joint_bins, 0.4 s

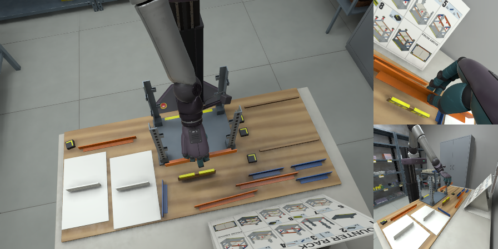R joints 30 68 25 93 25 -18 -51, 627 -75 195, 4 0 -100, 100 -5 4, 0, tips 15 40 125, 24 53 126, 7 54 125, -10 43 56, -22 42 51. Torso joints 974. Base. Camera 931 -137 992, -47 4 -88, 19 98 -5

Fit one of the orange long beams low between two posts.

150 137 141 156 103 99 133 0 128 128 128 128 128 128 128 128 128 128 128 128 128 128 128 128 128 128 128
